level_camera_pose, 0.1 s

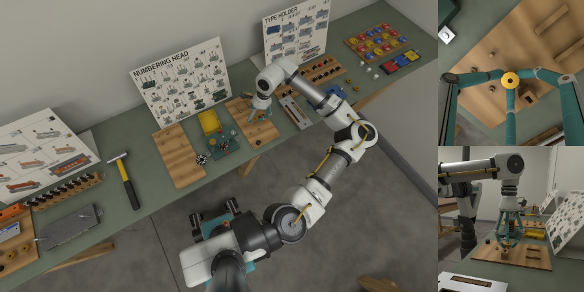R 176 830 463, 0 100 0, 66 0 75, 23, tips 0 -19 199, 15 9 199, -16 8 199. Camera 869, 0 93 36, 100 0 0
R544707366500600500566500575023t500500500i500500500m500500500

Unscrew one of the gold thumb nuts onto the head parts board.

R544711366499600500566500575008t500511497i487491495m513490495
